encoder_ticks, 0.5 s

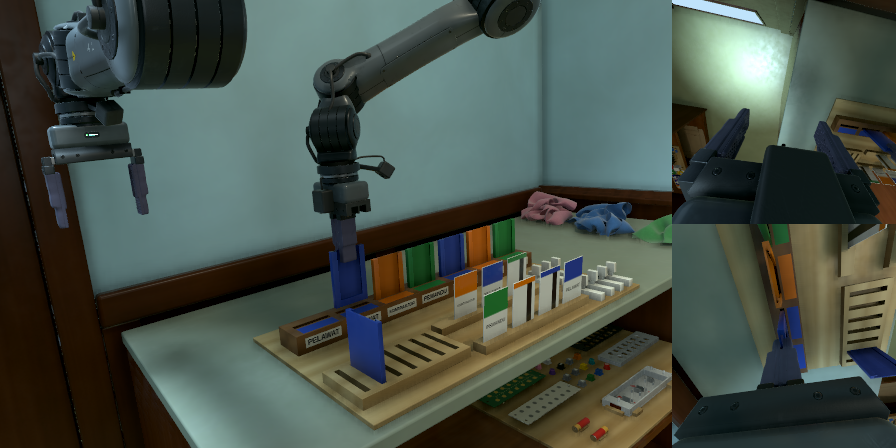R joints 45 14 -80 64 -65 -37 38, 427 -65 136, 0 0 -100, -100 0 0, 1. L joints 16 1 3 83 2 -100 -5, 526 276 259, 0 0 -100, 0 -100 0, 94. Torso joints 692. Base. Camera -225 380 349, 82 -54 -20, -56 -82 -9
2559,2205,1143,2780,1304,1626,2480,1,2233,2062,2079,2996,2076,914,1987,94,692,0,0,2048

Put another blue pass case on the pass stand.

2556,2203,1139,2772,1314,1627,2470,0,2234,2062,2079,2996,2076,914,1987,94,692,0,0,2048
